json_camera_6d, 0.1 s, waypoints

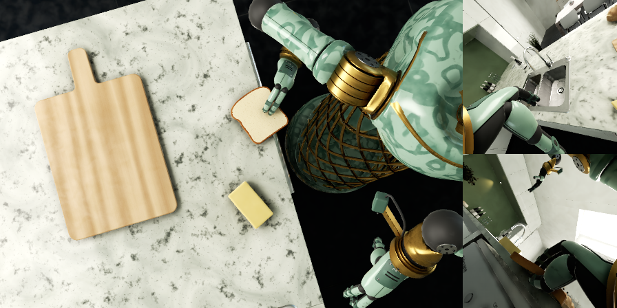R 93 -108 1151, -40 77 50, -27 43 -87, 12, tips 13 29 104, 18 52 105, 3 53 105. L 217 188 800, 0 6 100, 48 -88 5, 81, tips 13 10 103, 18 -89 104, 3 -89 105. Camera 2053, 0 -6 -100
{"right": {"position": [0.093, -0.108, 1.151], "rotation": [0.877, 0.480, -0.033, -0.266, 0.425, -0.865], "gripper": 0.012, "thumb": [0.013, 0.029, 0.104], "index": [0.018, 0.052, 0.105], "middle": [0.003, 0.053, 0.105]}, "left": {"position": [0.217, 0.188, 0.800], "rotation": [-0.878, -0.477, 0.029, 0.478, -0.877, 0.049], "gripper": 0.081, "thumb": [0.013, 0.010, 0.103], "index": [0.018, -0.089, 0.104], "middle": [0.003, -0.089, 0.105]}}

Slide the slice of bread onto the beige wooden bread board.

{"right": {"position": [0.093, -0.108, 1.152], "rotation": [0.877, 0.480, -0.031, -0.263, 0.423, -0.867], "gripper": 0.006, "thumb": [0.013, 0.032, 0.103], "index": [0.018, 0.051, 0.105], "middle": [0.003, 0.052, 0.105]}, "left": {"position": [0.217, 0.189, 0.800], "rotation": [-0.878, -0.478, 0.027, 0.478, -0.877, 0.050], "gripper": 0.081, "thumb": [0.013, 0.010, 0.103], "index": [0.018, -0.089, 0.104], "middle": [0.003, -0.089, 0.105]}}
